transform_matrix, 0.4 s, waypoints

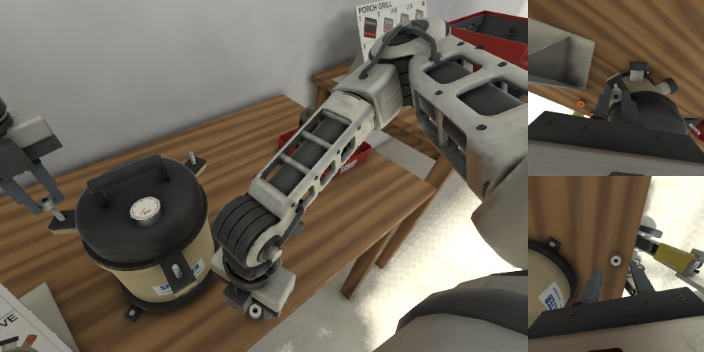R 257 -101 59, -1 0 -100, -87 -49 0, 48. L 482 126 216, -1 0 -100, 41 -91 -1, 20. Base. Camera 111 -39 508, 62 -34 -70, -48 -88 0
right matrix: 0.489 -0.872 -0.005 0.257 -0.872 -0.489 0.000 -0.101 -0.002 0.005 -1.000 0.059; gripper: 0.048
left matrix: 0.912 0.410 -0.007 0.482 0.410 -0.912 0.003 0.126 -0.006 -0.006 -1.000 0.216; gripper: 0.020
base: 0.000 0.000 0.000

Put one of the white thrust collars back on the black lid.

right matrix: 0.488 -0.873 -0.004 0.258 -0.873 -0.488 0.001 -0.101 -0.003 0.003 -1.000 0.050
left matrix: 0.912 0.410 -0.007 0.481 0.410 -0.912 0.003 0.126 -0.005 -0.006 -1.000 0.210; gripper: 0.000
